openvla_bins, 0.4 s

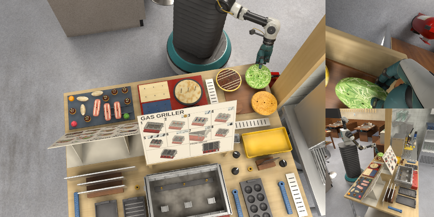R 556 -237 1674, -16 99 -5, 8 6 99, 9, tips 15 34 123, 23 58 124, 7 58 124, -10 40 59, -21 39 53. Base. Camera 1538, -2 -37 -93

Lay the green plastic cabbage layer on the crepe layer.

124 117 105 76 119 133 0 128 129 127 128 128 128 128 128 128 128 129 127 128 129 127 128 128 128
